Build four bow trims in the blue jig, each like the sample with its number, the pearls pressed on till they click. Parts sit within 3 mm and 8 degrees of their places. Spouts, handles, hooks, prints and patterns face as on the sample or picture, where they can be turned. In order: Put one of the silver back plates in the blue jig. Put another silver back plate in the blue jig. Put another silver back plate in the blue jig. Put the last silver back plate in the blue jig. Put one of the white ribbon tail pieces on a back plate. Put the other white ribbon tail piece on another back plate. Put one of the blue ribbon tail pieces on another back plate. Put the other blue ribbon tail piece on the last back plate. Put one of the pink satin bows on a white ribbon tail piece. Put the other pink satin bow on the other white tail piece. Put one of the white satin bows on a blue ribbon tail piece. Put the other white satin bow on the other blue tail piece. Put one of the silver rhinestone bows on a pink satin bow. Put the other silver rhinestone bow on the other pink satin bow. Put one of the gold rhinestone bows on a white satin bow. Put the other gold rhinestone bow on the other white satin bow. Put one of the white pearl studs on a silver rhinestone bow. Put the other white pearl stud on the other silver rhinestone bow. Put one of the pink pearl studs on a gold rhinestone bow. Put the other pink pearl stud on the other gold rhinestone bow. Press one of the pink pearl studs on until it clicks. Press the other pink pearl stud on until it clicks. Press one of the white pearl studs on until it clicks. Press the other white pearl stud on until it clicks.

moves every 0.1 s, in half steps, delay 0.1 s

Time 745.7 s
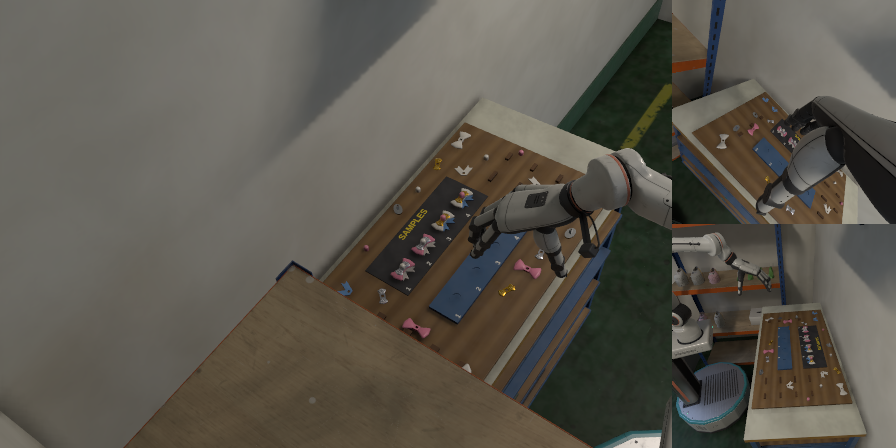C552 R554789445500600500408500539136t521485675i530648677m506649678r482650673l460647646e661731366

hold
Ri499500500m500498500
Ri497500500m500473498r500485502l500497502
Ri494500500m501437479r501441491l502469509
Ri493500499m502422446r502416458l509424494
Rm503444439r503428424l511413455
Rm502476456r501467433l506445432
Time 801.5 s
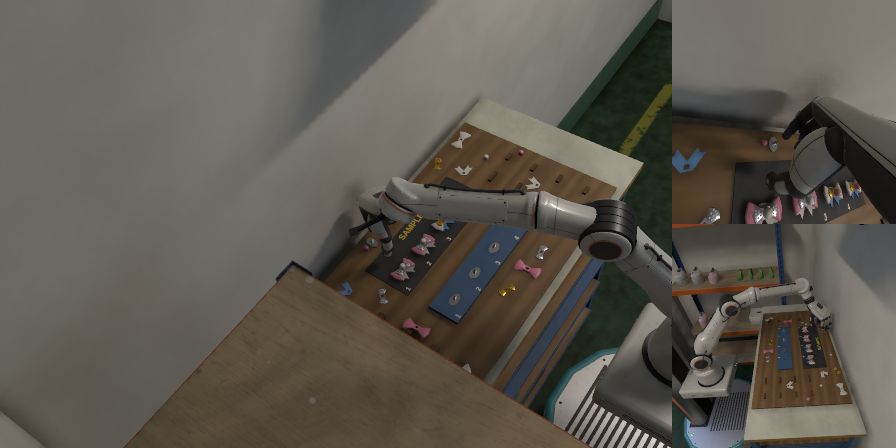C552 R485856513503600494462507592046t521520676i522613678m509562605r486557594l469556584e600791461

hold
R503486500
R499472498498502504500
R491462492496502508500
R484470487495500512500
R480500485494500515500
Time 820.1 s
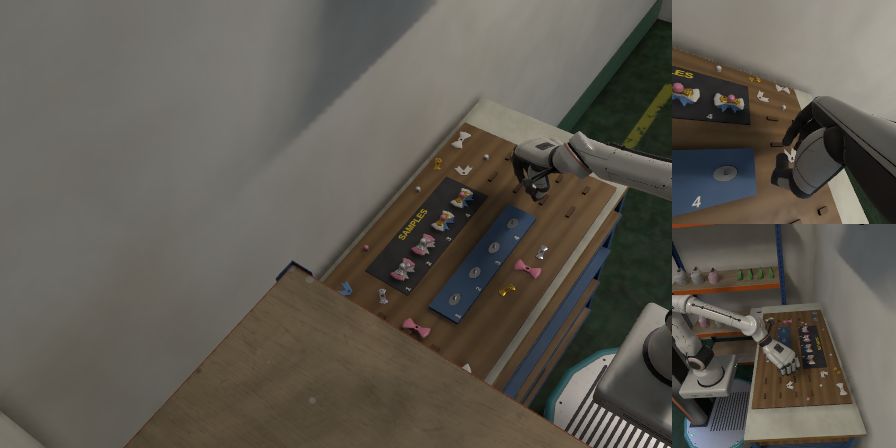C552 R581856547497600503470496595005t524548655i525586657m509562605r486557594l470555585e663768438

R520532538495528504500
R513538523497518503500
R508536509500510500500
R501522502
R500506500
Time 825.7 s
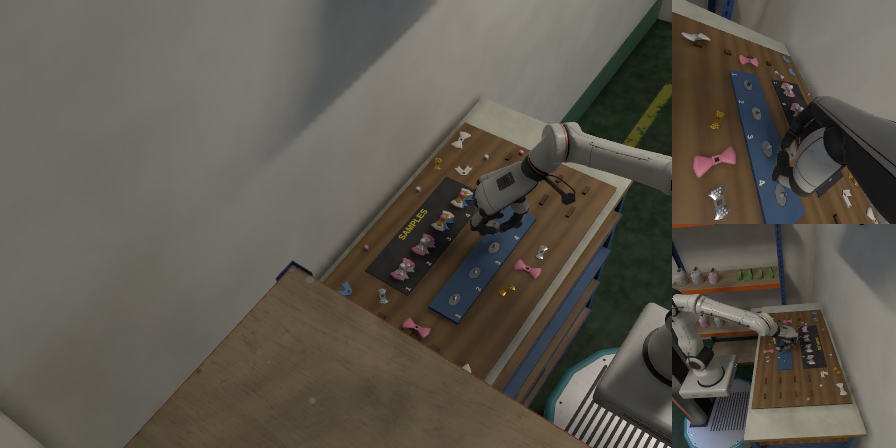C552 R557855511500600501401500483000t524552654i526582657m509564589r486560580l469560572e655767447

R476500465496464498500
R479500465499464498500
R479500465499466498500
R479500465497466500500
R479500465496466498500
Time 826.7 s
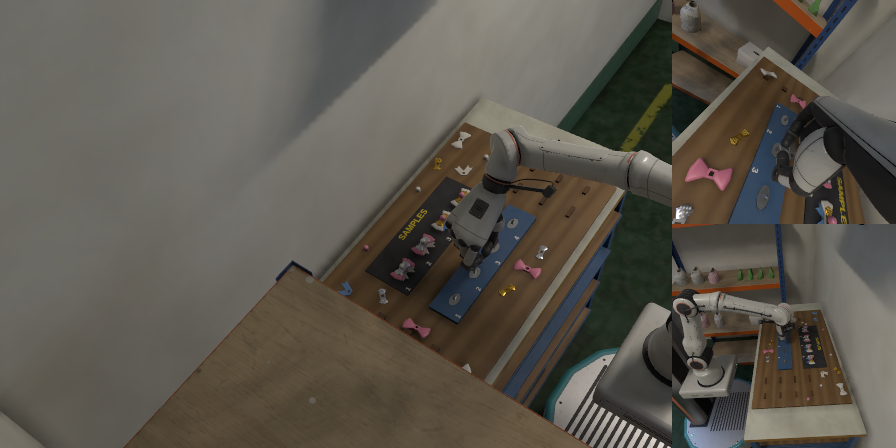C552 R544855492502600500434501425000t525552655i526581657m509564589r485561579l469560572e640770458

R479500465497466500500
R479500465497466500500
R479498465496466498500
R479500465496466498500
R479502465497466500500
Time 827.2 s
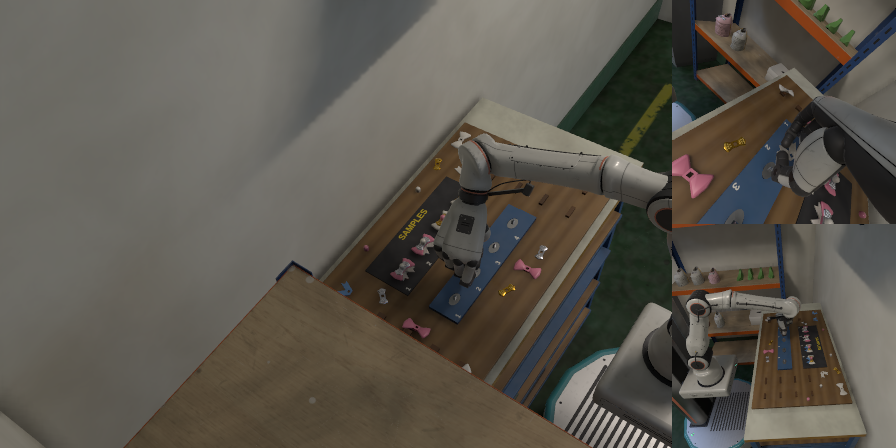C552 R538856482504600499462501408000t525552655i526581657m509564589r485561579l469560572e630774462

R478504464499466498500
R478510464497468497500
R484520471496476498500
R492526484497488500500
R499516493
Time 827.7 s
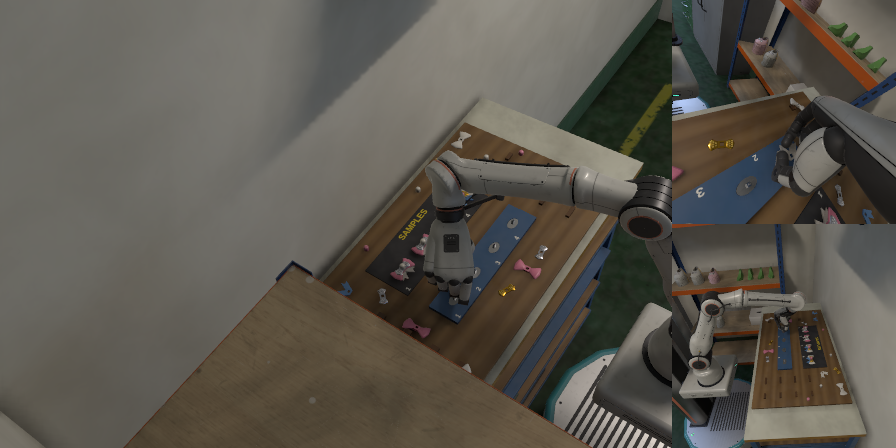C552 R532858473506600499491499400000t525552655i526581657m509564589r485561579l469560572e618779463

R502504499
hold
hold
hold
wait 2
R504496499
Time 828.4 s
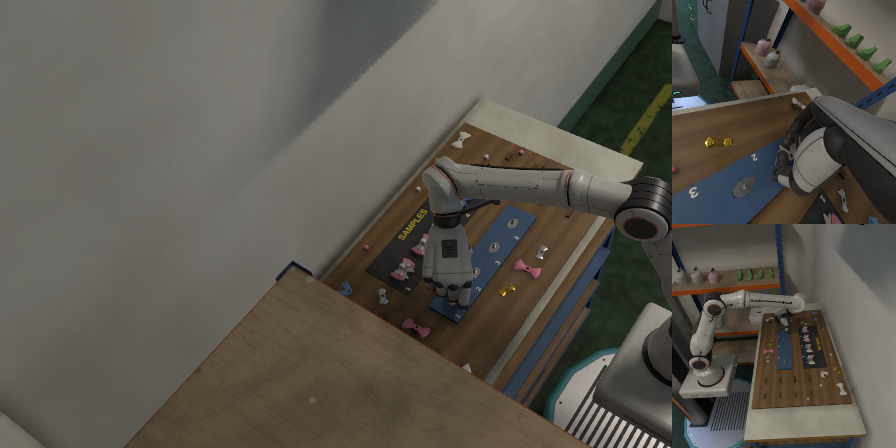C552 R532861472506600498492499400000t525552655i526581657m509564589r485561579l469560572e617780464

hold
hold
hold
R504500499503490497500
R503500497505480493500
R502504496503484495500
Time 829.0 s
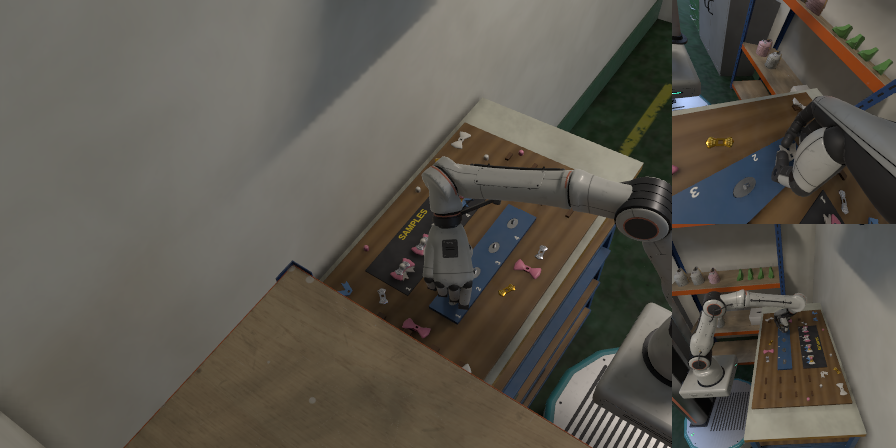C552 R532861472506600499495499400000t525551655i526581657m509564589r485561579l469560572e617780463

R502506499
R503506500
R503506500t500506497
R503506500
R503506500
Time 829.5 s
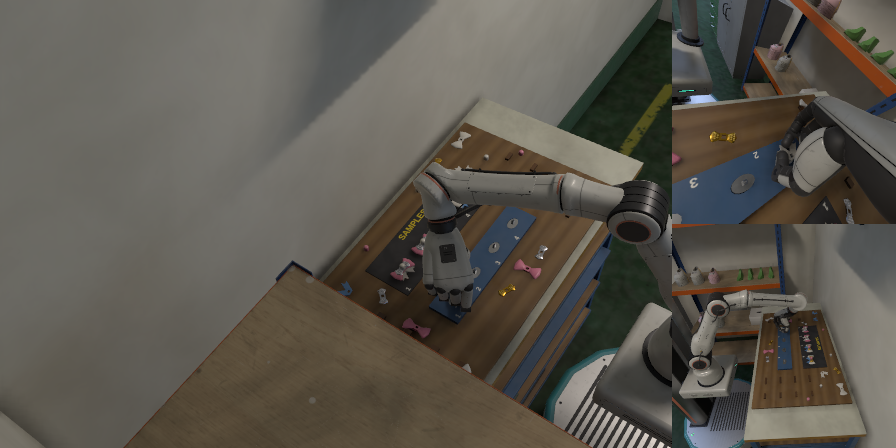C552 R532863471509600501502501400000t525552655i526581657m509564589r485561579l469560572e614782464

R503506500
R503508500
R503510500
R503510500
R503506500
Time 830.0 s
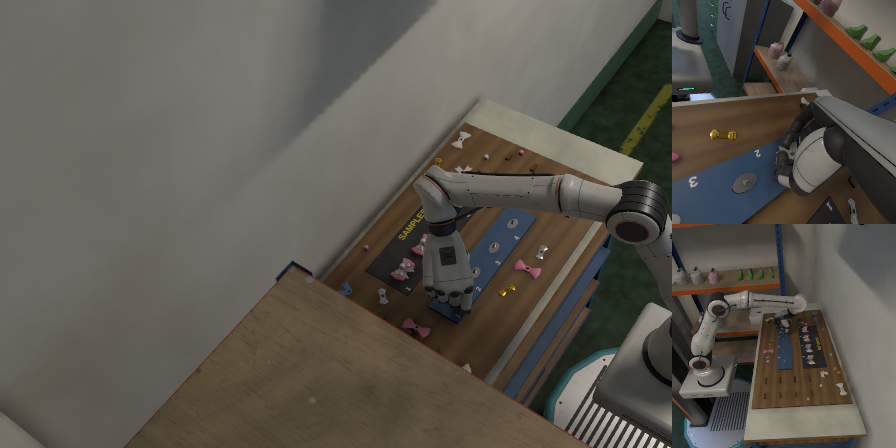C552 R532865472509600501502501400000t525552655i526581657m509564589r485561579l469560572e613782464

Ri501494497
Rt500506497
hold
Rt500505498i501496498
R503498500t500502499i500498499
R503496500t500499500i500501500
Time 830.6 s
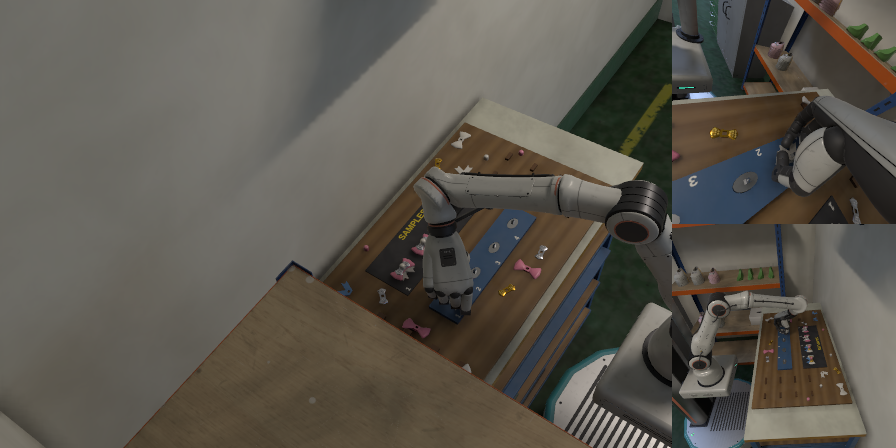C552 R532866472509600501502501400000t525552655i526581656m509564589r485561579l469560572e613782464

Rt500498500
Rt500497500i500503500
Rt500496500i500504500m500499504r500499502l500499502
R502494499i499504500m500499508r501495505l501497507
R503488500m500499508r500497509l501498505
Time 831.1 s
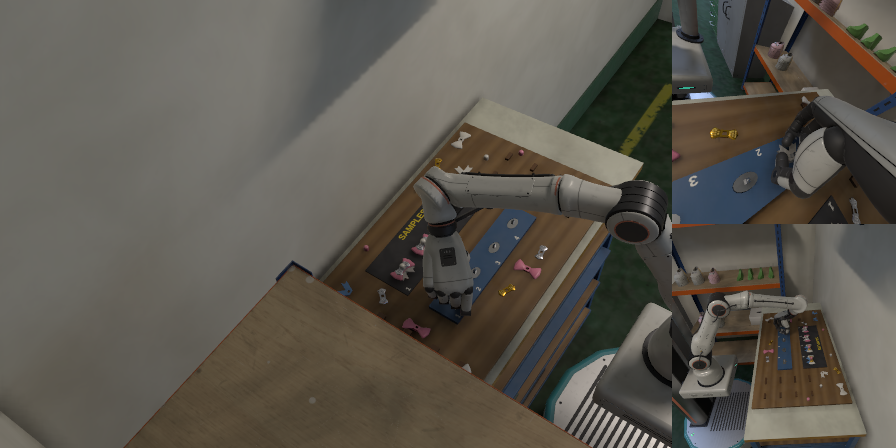C552 R532866472509600501502501400004t525548655i526584656m509564591r485560580l468559573e613782464

R503482500t499500500m500500509r500499505l501498507
R503476500m500500504r500500503l501499505
R503470503500502500500m500500503r500500503l501498504
R504464520500506500500m500500503l501499504
R506462542500512500500r500500503l501500502
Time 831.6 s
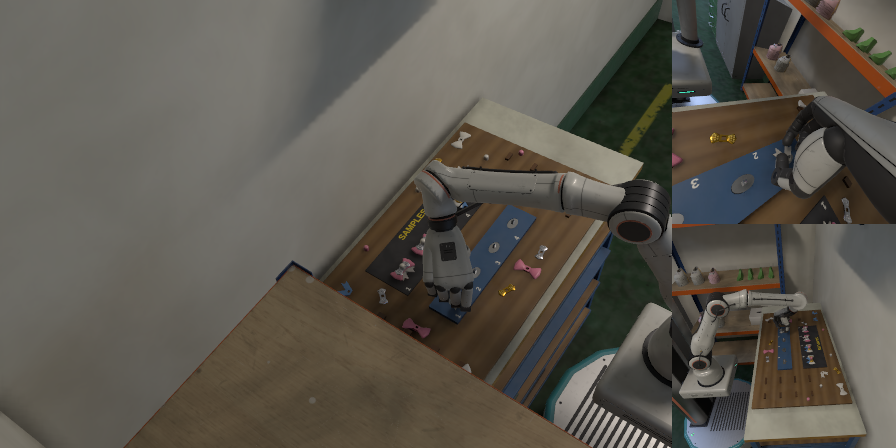C552 R532860472509600501501501400006t524548655i525586656m509563600r486557589l469556582e614781463

R509472565500518500500m500500503r500500503
R511484586501524502500m500500502r500500503l500500501
R512494599500528503500m500500502r500500503
R512498606500530503500m500499502
R512498609501532502500
